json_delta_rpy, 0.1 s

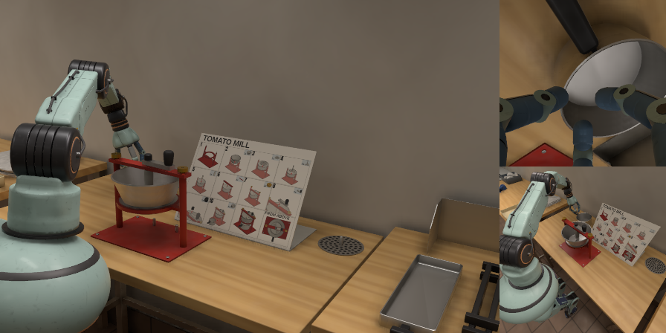R 572 324 113, 15 -27 -95, 43 -85 31, 27, tips 0 -22 146, 18 10 145, -18 11 145. Base. Camera -696 -895 616, 83 49 -27, 51 -86 3

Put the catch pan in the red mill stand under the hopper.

{"arm": {"position": {"x": 0.1, "y": -0.1, "z": -14.6}, "rotation": {"roll": -0.1, "pitch": 0.1, "yaw": -0.3}, "grip": 0.06, "thumb": {"thumb_x": 0.0, "thumb_y": 8.7, "thumb_z": -3.7}, "index": {"index_x": -11.6, "index_y": -5.4, "index_z": -5.3}, "middle": {"middle_x": 11.3, "middle_y": -7.0, "middle_z": -5.3}}}
